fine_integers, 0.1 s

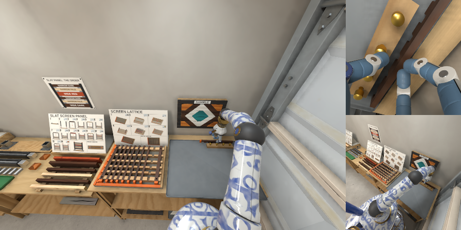R 654 -162 65, 9 0 -100, 100 0 9, 15, tips 0 -29 147, 7 5 147, -7 5 147. Base. Camera 27 153 748, 80 3 -60, 4 -100 0
65444,-16163,6549,21732,21753,918,1473,0,-2864,14674,734,465,14668,-738,473,14675,0,0,0

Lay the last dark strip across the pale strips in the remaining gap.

65474,-16123,6538,21737,21752,878,1393,0,-2872,14589,688,529,14659,-709,522,14695,16,-2281,5
